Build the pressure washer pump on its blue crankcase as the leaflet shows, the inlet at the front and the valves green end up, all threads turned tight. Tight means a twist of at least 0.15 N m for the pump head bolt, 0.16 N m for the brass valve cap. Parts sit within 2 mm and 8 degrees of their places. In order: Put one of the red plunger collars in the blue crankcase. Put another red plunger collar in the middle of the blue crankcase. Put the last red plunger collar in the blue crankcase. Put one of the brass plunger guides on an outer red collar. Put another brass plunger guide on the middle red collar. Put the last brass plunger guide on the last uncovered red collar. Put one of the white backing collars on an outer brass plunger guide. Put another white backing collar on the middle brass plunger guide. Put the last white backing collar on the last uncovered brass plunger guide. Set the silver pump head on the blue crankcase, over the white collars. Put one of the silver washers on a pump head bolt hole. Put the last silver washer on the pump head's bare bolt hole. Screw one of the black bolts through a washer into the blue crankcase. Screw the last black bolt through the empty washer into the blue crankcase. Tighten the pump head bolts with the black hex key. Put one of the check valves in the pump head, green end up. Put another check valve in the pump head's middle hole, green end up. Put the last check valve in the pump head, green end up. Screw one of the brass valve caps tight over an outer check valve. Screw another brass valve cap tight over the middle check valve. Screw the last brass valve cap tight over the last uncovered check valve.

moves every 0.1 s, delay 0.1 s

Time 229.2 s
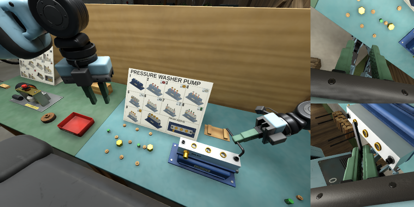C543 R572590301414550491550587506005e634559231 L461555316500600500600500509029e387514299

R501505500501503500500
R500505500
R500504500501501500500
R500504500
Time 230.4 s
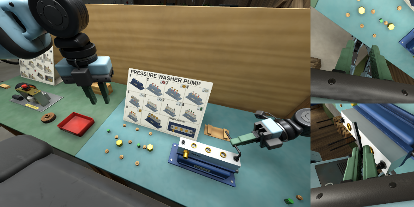C543 R572595301414550495550587506005e634562228 L461555316500600500600500509029e387514299

hold
R502499501500506500500
R504499501500511500500
R505499501500512500500
R505500501500512500500
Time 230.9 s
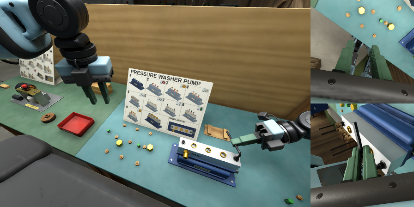C543 R573594301414550503550586502005e636561225 L461555316500600500600500509029e387514299

R505500501500513500500
R505500501500513500500
R506500501500513500500
R506500500499512500500
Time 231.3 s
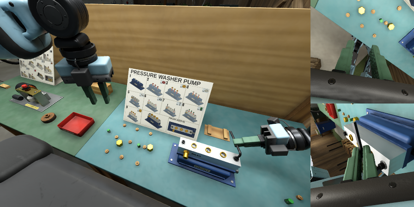C543 R575594302415550519550587494005e638560217 L461555316500600500600500509029e387514299

R504500500499508500500
hold
hold
R504500500499506500500e502494493
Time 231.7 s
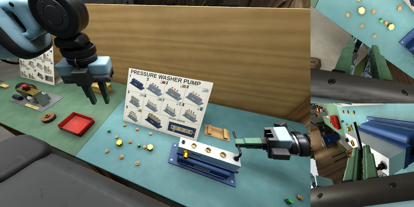C543 R576594302418550528549587489005e640559212 L461555316500600500600500509029e387514299

R505500500499510500500e504492487
R505500500499508500500
hold
hold
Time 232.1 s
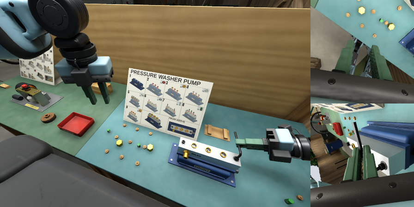C543 R577594301421550535548587485005e641558209 L461554316500600500600500509029e387514299

hold
R500500500498496500500
R499500501498491500500
R499498500499493500500
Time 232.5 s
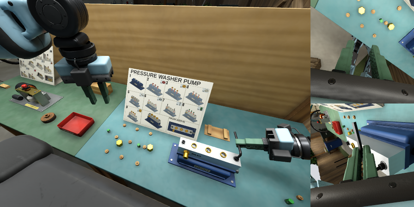C543 R576594302419550531548587486005e640558210 L461554316500600501600500509029e387514299

R500495500
R500493500
R500494500500499500500
R500497500
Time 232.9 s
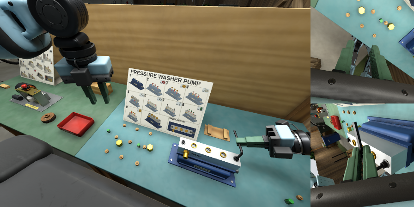C543 R576592302418550528549586488005e640558212 L461554316500600501600500509029e387514299

hold
hold
hold
R500494500498499499500
R500489503496496497500
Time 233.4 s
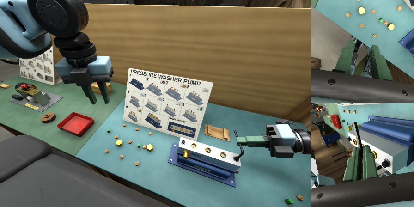C543 R576592302418550527549587488005e640558212 L461554316500600500600500509029e387514299

R502494511496489490500
R504504518497482482500
R506513523498477476500e481487558
R507520524501473471500e475484560
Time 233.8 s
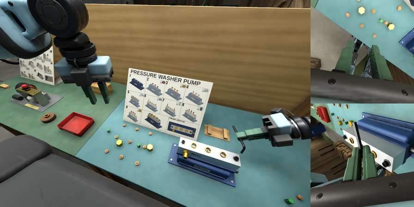C543 R577590306423563511562578492005e637555225 L461554316500600501600500509029e387514299

R508524524505471469500e473485554
R508527523507471470500e473488544
R508527523511472471500e476490534
R508525524515472473500
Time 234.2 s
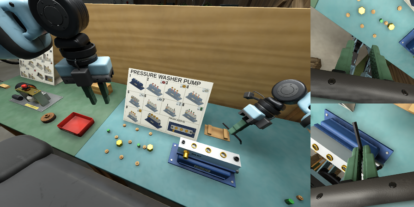C543 R581600316457590489585544528005e626550248 L461555316500600500600500509029e387514299

R508526524518472475500
R506526525521472477500
R505527524523472479500
R504528520525472482500
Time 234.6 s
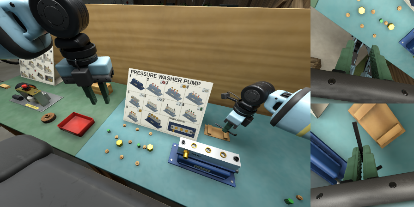C543 R584611327496600505573499568005e620549256 L461555316500600500600500509029e387514299

R502527515525474487500e511511486
R500524510523478491500
R499517506517484494500
R498511502510490497500
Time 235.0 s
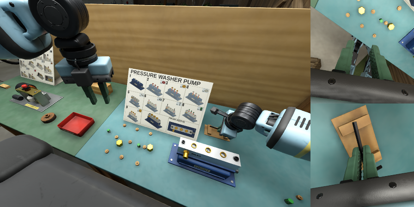C543 R585623334509591541539459583005e623553251 L461555316500600500600500509029e387514299

R499505501505495499500
hold
hold
R499500499
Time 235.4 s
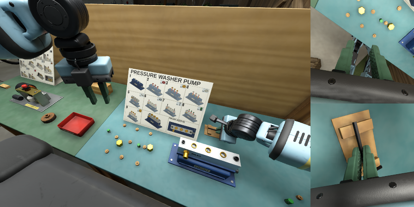C543 R585625335507586550530450581005e625556248 L461555316500600500600500509029e387514299

R499501499
R500504500
R500508500
R500509500
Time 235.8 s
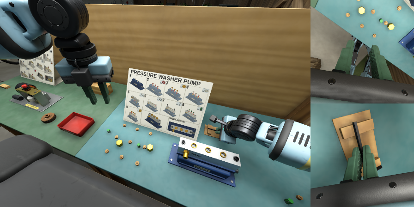C543 R585626335507586550530450581005e625556248 L461555316500600500600500509029e387514299

R500507500500500500510
R500503500500500500508
hold
hold
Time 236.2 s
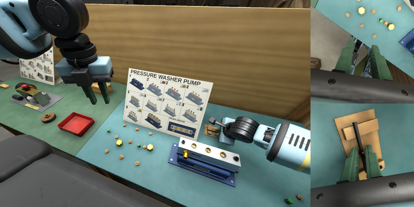C543 R585629335507586550530450581013e624558248 L461555316500600500600500509029e387514299

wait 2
R500494496 L503507500
R500486492500501500500 L507515500
R503472490499505500500 L513528501499502500500
R508462488497512501500e507478497 L518540501499505500500
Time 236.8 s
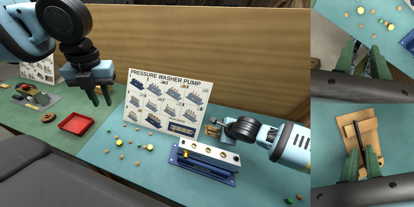C543 R585626333508586550530450581013e625556247 L462558316500600500600500509029e388515300

R514452488494522502500e504472501 L521549502500506500500
R518447488492529502500e499472505 L523553502500506499500
R517445482491533504500e499472503 L524554502500507499500
R514449473491536506500e500474501 L524554501501507500500
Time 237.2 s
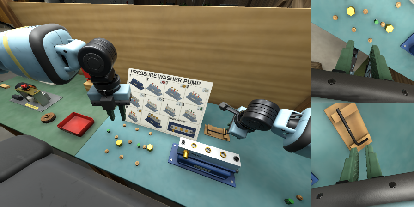C543 R590606328519590540554456572013e627545247 L471578317500600499600500501029e395519308

R510453462491537506500 L522555501501507500500
R505458454492538507500 L518555501500507499500e524521516
R501462449494538509500 L512553501500506499500e519521512
R499465447496538509500e512481477 L506548501501506499500e513522508
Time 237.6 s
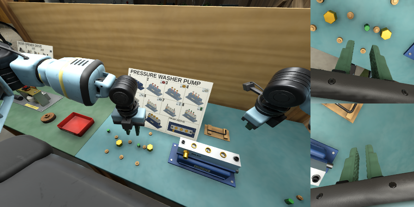C543 R594585313525595516589471535013e629536244 L481603318499600499599501490029e407528316

R498466447497539510500e513478472 L502536500e508518505
R497466448498539510500e513483469 L500521500500502499500
R497466449499538510500e513487465 L500509500
R497468451501537510500
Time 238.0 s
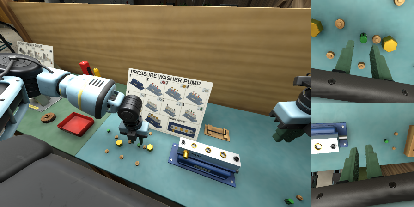C543 R594572293517599502598483487013e635528232 L482618318500600500599500484029e411535319

R498473458502532509500 L500501500
R498477467502526507500
R498484478501518504500
R499491488500511502500
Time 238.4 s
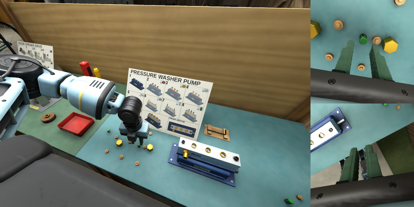C543 R592557272502600500578498437013e639525216 L482620318500600500599500483029e411536319

R500496495500505501500
R500499498
hold
hold
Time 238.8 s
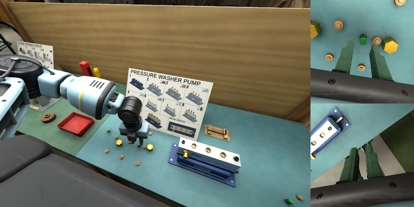C543 R592555268501600500571500430013e640524213 L482620318500600500599500483029e411536319

hold
hold
hold
R500499501
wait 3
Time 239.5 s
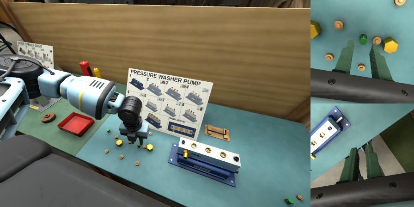C543 R592555268500600500571500430013e640524213 L482620318500600500599500483029e411536319

L501506501
L502512502
L501514502
L500512501
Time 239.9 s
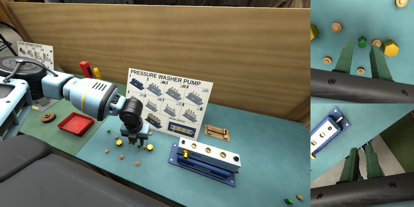C543 R592555268500600500571500430013e640524213 L483623318500600500599500483029e412537319

L500510500
L500507500
hold
hold
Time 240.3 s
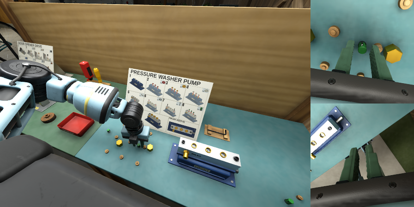C543 R592555268500600500571500430013e640524213 L483627319500600500599500483029e413540320

L500500500500500500472
hold
hold
hold
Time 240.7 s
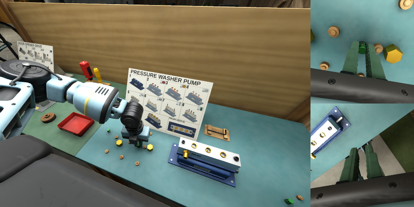C543 R592555268500600500571500430013e640524213 L483627319500600500599500483014e413540320

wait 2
L500493500
L501484500
L506470499e500482499
L512459497501500500500e506476500
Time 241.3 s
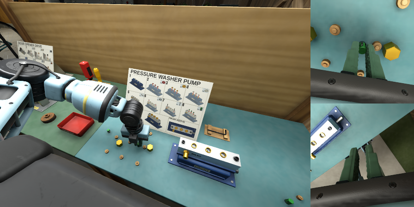C543 R592555268500600500571500430013e640524213 L483625318500600500599500483013e412538319

L524456495e518476503
L534460492e530479506
R501500500 L543462490e538480507
L546467488e545481505
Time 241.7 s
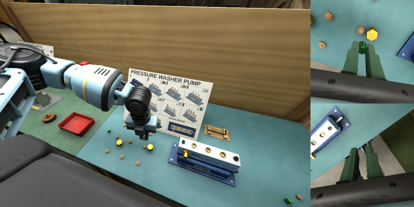C543 R592555269501600500571499430013e640524213 L491608317500600501599500483013e419528321

L548469488
L549470488500500500500
L550476488
L552482488
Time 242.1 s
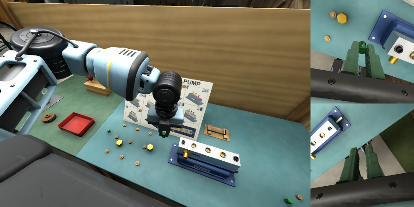C543 R593555269501600500571500430013e640524213 L511593312500600500599500483013e440521322

L549496488e549498493
L543508489e545503492
L531511492
L519509495
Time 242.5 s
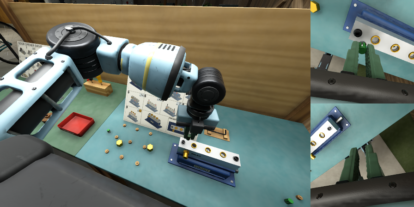C543 R592555268501600500571500430013e640524213 L535588305499600500599501483013e461520319

L508504499
hold
hold
hold
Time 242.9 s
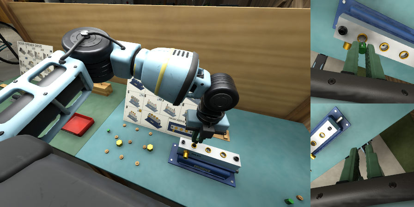C543 R592554268501600500571500430013e640524213 L540590304500600500599500483013e466521318

L500506500
L501512500
L500512500
L500510500
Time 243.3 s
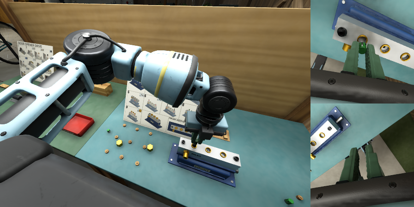C543 R592555268500600500571500430013e640524213 L540592304500600500599500483013e466523318

L500509500
L500509500
L500508500
L500507499500501500511
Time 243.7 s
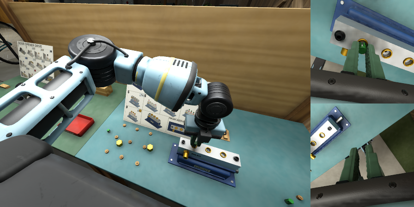C543 R592555268500600500571500430013e640524213 L541597304500600500599500483013e467525319

L500504500
hold
L500500500
hold
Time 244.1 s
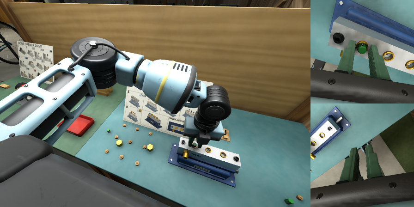C543 R592555268500600500571500430013e640524213 L541599304500600500598500482024e467526319

hold
L500493500
L498485501500500500505
L487481505
L473482509e471486505
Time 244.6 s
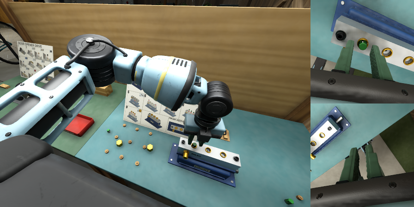C543 R592555268500600500571500430013e640524213 L540596304500600500598500482029e466525319

L458487514e457488507
L447495518499499501500e447494507
L443502519e443500505
L444505519499500500500e442503501
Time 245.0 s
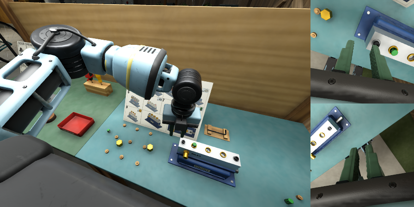C543 R592555268500600500571500430013e640525213 L520591311500600500599500483029e448521322

L444508519e443506497
L445510519
L445513519
L445515519
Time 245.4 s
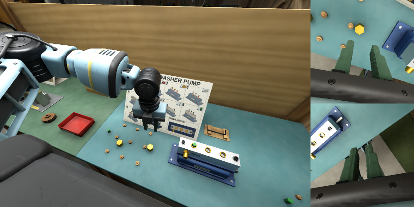C543 R593555269500600500571500430013e640525213 L498594319500600499599499483029e423523321

L446515519e451511483
L446515518e455510480
L446515519e456512477
L446515519e460513475
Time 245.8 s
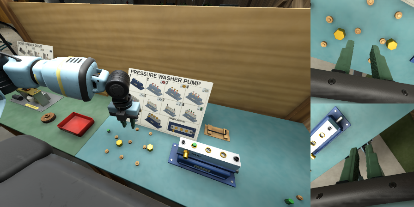C543 R592555268500600500571500430013e640524213 L471601328500600499599500483029e400528313

L446517519e463514474
L448519518501500500500e468513474
L455525516e478512480
L465529513
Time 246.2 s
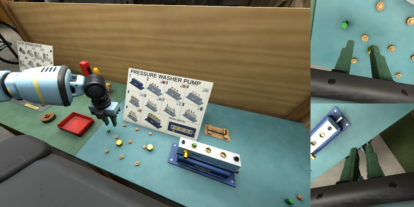C543 R592554268500600500571500430013e640524213 L450608335500600499599500483029e383534301

L479526507
L492518503
L498509501
L500503500
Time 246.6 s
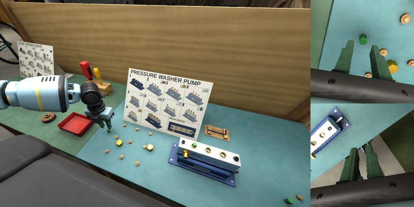C543 R592555268500600500571500430013e640524213 L439620339500600499599500483029e379538298

hold
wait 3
L501500500
hold
hold
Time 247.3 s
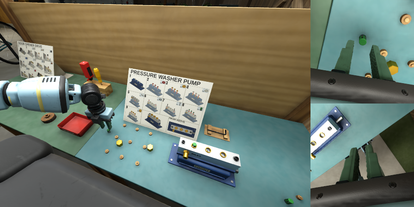C543 R592555268500600500571500430013e640524213 L439620339500600500599500483029e380539298

hold
L501505500
L501511501
L500514501
L500512500
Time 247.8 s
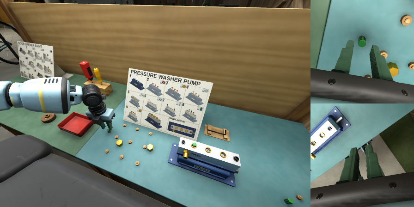C543 R592555268500600500571500430013e640524213 L440622339500600500599500483029e380539299

L500509499
L500506500
L500503500
L500501500
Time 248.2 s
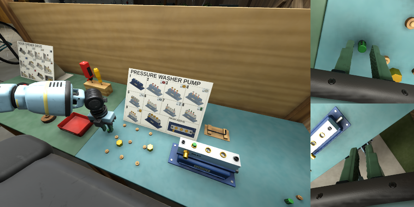C543 R592555268500600500571500430013e640524213 L440627339500600500599500483029e381541300

hold
L500500500500500500471
hold
hold
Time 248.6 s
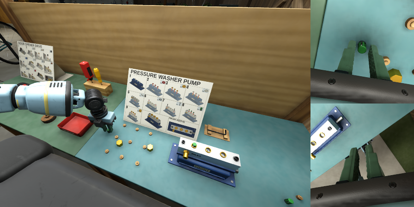C543 R592555268500600500571500430013e640524213 L440627339500600500599500483017e381541300

hold
hold
hold
L500493500
L502483500
